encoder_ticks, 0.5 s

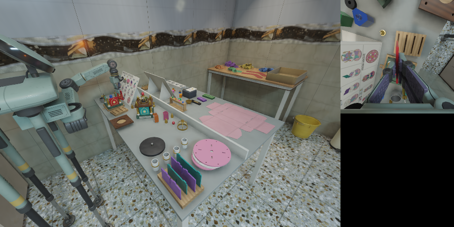R joints -88 110 74 88 71 105 67, 619 336 191, 1 2 -100, -95 -30 -2, 4. Torso joints 574. Base. Camera 265 -942 663, 51 70 -51, 79 -61 -4
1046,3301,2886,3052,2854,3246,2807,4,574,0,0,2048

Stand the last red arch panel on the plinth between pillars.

1008,3326,2857,2944,2906,3274,2554,0,573,0,0,2048
